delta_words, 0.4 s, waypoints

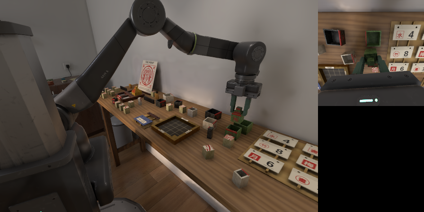R 310 284 545, -1 100 0, 69 0 -72, 38. Base. Camera 396, -2 41 91, 100 6 0

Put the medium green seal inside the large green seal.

R left 16 down 20 near 14 close 38 B501500500
